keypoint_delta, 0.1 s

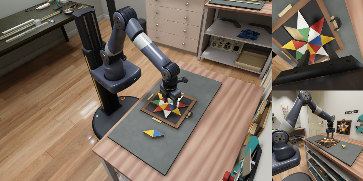R 108 764 670, 2 100 -2, 60 -3 -80, 57. Base. Camera 845, -7 69 72, 99 10 0

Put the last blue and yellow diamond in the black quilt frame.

R464501443511498510484501494 B500500500
